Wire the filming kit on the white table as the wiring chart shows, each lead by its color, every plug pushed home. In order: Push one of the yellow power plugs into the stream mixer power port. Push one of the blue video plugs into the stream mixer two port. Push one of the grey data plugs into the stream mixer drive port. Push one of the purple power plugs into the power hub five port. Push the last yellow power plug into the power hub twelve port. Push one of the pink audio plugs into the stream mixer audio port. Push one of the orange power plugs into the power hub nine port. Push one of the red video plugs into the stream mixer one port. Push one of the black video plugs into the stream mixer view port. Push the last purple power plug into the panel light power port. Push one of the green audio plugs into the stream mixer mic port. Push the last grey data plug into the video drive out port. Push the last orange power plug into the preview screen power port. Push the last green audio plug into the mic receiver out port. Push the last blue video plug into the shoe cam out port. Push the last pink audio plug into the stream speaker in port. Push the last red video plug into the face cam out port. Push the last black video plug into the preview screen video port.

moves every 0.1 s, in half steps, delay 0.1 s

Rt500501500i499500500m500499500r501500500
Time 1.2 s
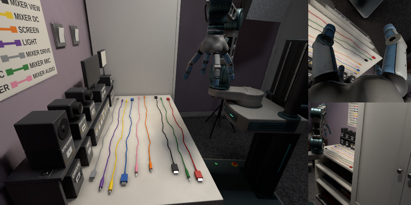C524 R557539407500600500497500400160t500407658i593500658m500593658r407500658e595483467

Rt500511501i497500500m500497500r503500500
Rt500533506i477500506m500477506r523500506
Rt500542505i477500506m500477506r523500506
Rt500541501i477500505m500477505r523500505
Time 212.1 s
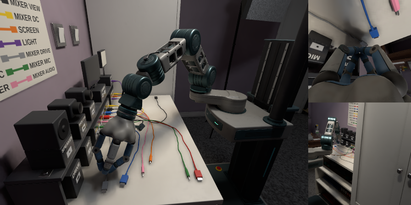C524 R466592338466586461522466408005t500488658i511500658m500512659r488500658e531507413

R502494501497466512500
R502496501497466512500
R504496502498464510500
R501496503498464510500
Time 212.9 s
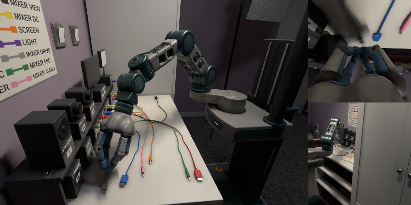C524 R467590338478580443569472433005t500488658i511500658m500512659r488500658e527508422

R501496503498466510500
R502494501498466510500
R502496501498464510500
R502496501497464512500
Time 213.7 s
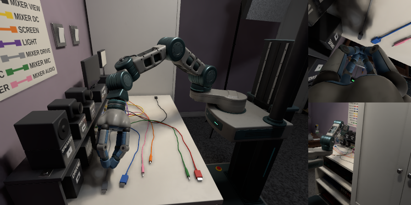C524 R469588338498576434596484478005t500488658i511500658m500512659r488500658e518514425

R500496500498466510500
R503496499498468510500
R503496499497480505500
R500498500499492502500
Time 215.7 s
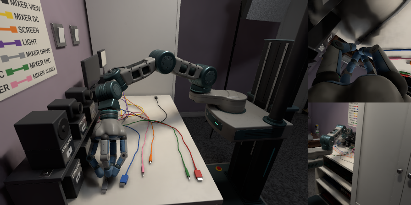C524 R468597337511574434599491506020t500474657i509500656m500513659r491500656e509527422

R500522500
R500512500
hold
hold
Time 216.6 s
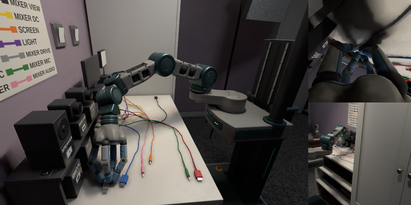C524 R468601337510574434599491506017t500477657i509500658m500513660r491500658e508529422

R500502500t500505500
Rt500506497i488500494m500483491r512500494
Rt500520488i468500477m500463474r531500477
Rt500531478i454500457m500449453r545500458
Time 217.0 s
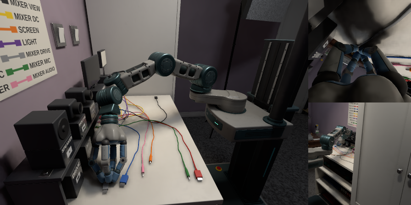C524 R467601337510574434599491506014t500480658i509500659m500512661r492500658e508529422

Rt500535474i451500449m500446445r548500450
Ri452500450m500447446r547500452
Rr546500452
R500500500
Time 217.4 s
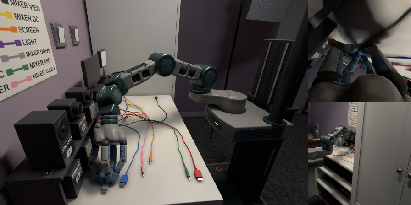C524 R467601337510574434599491506012t500479657i507500658m500510660r495500657e508529422

R500494500t500535475
R500484500t500533477i454500454m500449450r544500456
R500466500t500529482i459500463m500454460r539500465
R500456500t500524486i465500472m500460469r533500473
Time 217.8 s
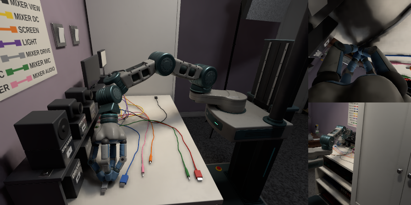C524 R467599337510574434599491506012t500479657i507500658m500510660r494500657e508529422

R500468500t500519490i472500480m500467477r526500481
R501488498t500518491i473500481m500468478r525500482
hold
hold
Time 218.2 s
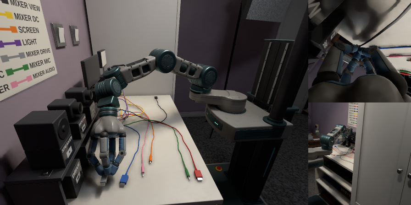C524 R467594337510574434599491506013t500479657i507500658m500511660r494500657e509526422

hold
R507480499500510500500
R514464498500522500500
R514468498500532500500t500519490i471500479m500465476r528500480
R506488496500538500500t500523487i466500473m500461470r533500474
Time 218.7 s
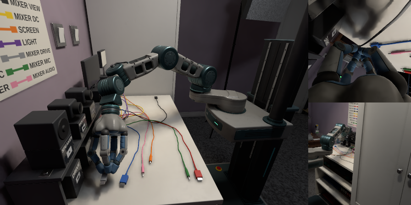C524 R469590337506574433600491498013t500479657i507500658m500511660r494500657e513521424

R503500495500538500500t500526484i462500468m500456464r537500469
R503498495502538501500t500529481i458500462m500453458r540500463
R503498493502540501500t500532478i455500456m500450452r544500458
R504500491502540501500t500535475i452500450m500447446r546500452
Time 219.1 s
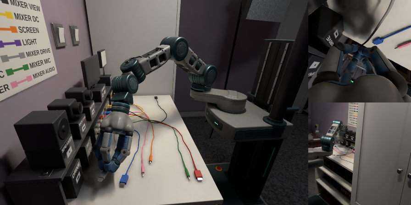C524 R469589336487574434595491471012t500479657i507500658m500511660r494500657e523513425

R503500493502540501500
R503498493500540500500
R504498491500540500500
R504500491502540501500
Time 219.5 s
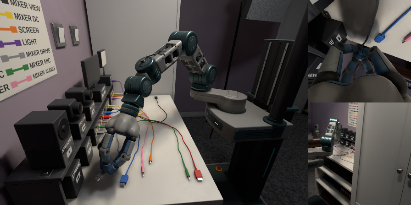C524 R469589335469575441583491445012t500479657i507500658m500510660r495500657e531508422

R504500491502538501500
R504500491502538501500e529502467
R502500492502540501500
R502500490502540501500
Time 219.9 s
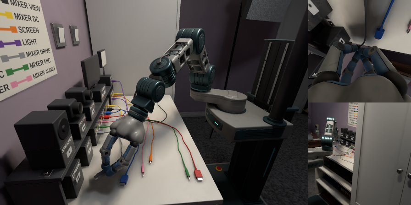C524 R470589333454575452564491424012t500479657i507500658m500510660r495500657e537506416

R503500488502540501500
R503500488502540501500
R503500488500540500500
R501500489500540500500
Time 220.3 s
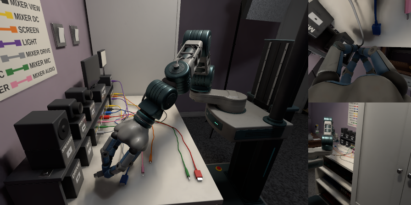C524 R470588332442575468540492409012t500479657i507500658m500510660r495500657e542508406

R494504490502540501500
R484508488502538501500
R461512488502524501500
R446514492500510500500t500533477i454500454m500449450r544500456
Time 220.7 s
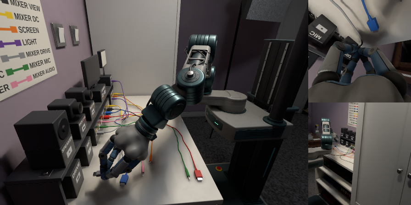C524 R468589330436575486512492401012t500479657i507500658m500510660r495500657e543512394

R459508498t500529482i459500463m500454460r539500465
Rt500524486i464500471m500459468r534500473
R502500496
Rt500519490i471500480m500466477r527500481
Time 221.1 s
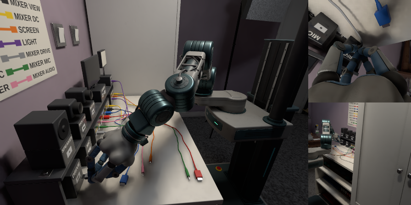C524 R460591329435575489508492401012t500479657i507500658m500511660r494500657e539516390

Rt500518491i473500481m500468478r525500482
hold
hold
hold
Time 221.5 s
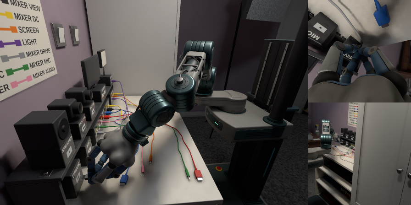C524 R461591329435575489508492401013t500479657i507500658m500511660r494500657e539516390

hold
R494498499
R486498498
R485500499
R487500500
R489498499
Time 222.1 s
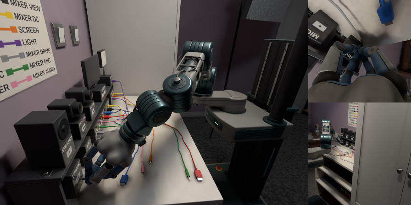C524 R458591329435575489508492401013t500479657i507500658m500511660r494500657e538517389

R489498499
R488500501t500519490i470500479m500465476r528500480
R486500502t500523487i466500473m500460470r532500475
R487498500t500526484i461500467m500456464r537500469
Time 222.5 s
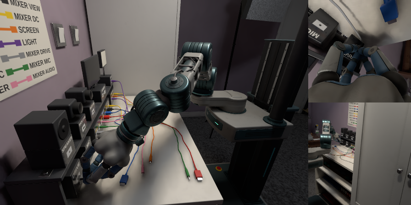C524 R457591329435576489508492401013t500479657i508500658m500511660r494500657e537517389

Rt500529481i458500462m500453458r540500464
Rt500532478i455500456m500450452r543500458
Rt500535475i452500450m500447446r546500452
hold
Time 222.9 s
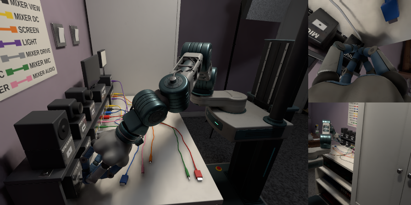C524 R457591329436576489508492401012t500479657i507500658m500511660r495500657e537518389

R488500501
R486500502
R481498502
R479498503
R476500504
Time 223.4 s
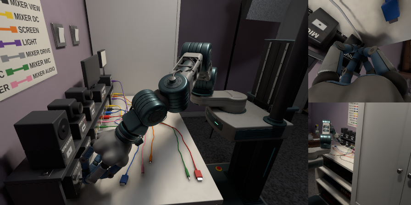C524 R456591329436576489508492401012t500479657i507500658m500510660r495500657e537518389

R476500504
R480498504
hold
R485500504
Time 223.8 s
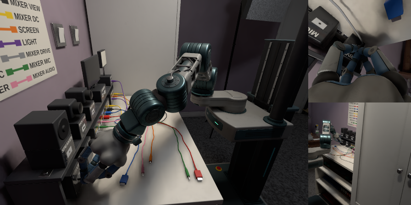C524 R455591329436576489508492401012t500479657i507500658m500510660r495500657e536518388

R493500501
R498500499
hold
R497500501
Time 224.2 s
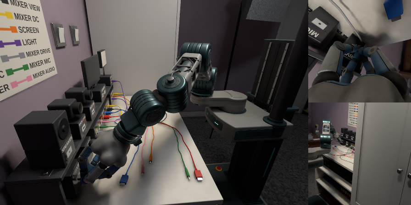C524 R455591329436576489508492401012t500479657i507500658m500510660r495500657e536518388

hold
hold
Rt500498498i487500490m500483488r510500492
R497500501t500489499i505500499m500499497r500500498
R496500503t500485500i503500499m500499498
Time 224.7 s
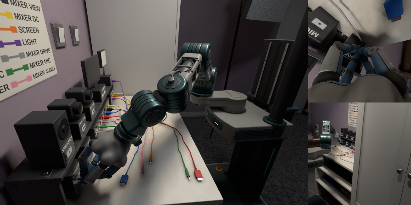C524 R455591329435575489508492401013t500479656i507500658m500511660r494500657e536518388

Rt500489502i498500498m500497498
Rt500501502i495500498
Rt500506501
Rt500506500r502500499
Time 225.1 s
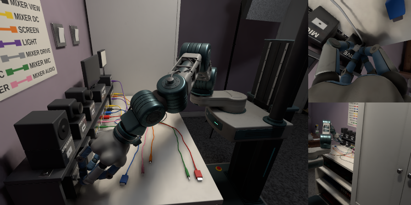C524 R455591329435575489508492401027t500467657i510500657m500514659r493500656e536518389

Ri496500498
Rt500502500
hold
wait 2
R510488498e505502503
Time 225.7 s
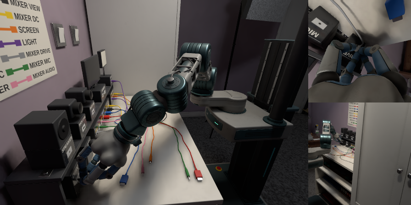C524 R455591329435575489508492401021t500474657i509500657m500514659r493500656e536518389

R523476498
R549466508499496497500
R568464519498492495500
R567472536496482489500
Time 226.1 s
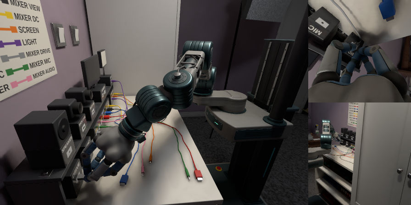C524 R460587329436575488509492401021t500474657i509500657m500514659r493500656e539515391

R553486547495474487500
R543494554494468484500
R544496552492466483500
R545496550493468481500
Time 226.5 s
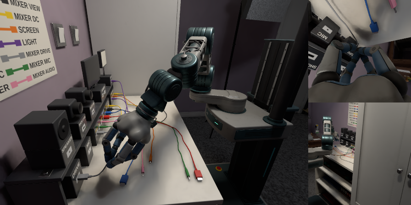C524 R473583337445579475525487404021t500474657i509500657m500514659r493500656e544504409

R544496552493468481500
R544496552492466483500
R543496554492466483500
R542496551493466481500
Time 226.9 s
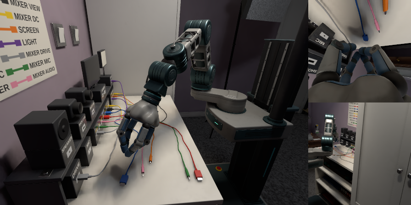C524 R483582348462583460544478413021t500474657i509500657m500514659r493500656e545497428

R541498550493466481500
R542498551492466483500
R541500548492468483500
R534518536493472486500
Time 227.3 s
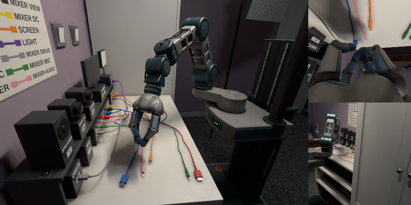C524 R492581358482584449561468427021t500474657i509500657m500514659r493500656e545494441

R526536521494478489500
R515530509497486492500
hold
hold
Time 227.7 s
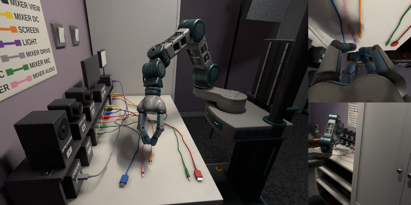C524 R499586363497583444568461438021t500474657i509500657m500514659r493500656e542496444

hold
hold
Rt500510500i507500501m500502498r492500502
hold
Ri506500501
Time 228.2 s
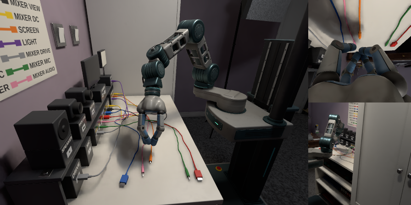C524 R499586363498583444569461439019t500476658i510500657m500514659r491500656e542496444

hold
hold
hold
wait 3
R500538496
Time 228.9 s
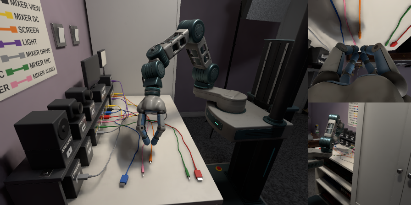C524 R499586363498583444569461439013t500484657i516500658m500515657r485500658e541496444

R501572494
R500566496e480534482
R500538500
R502522501
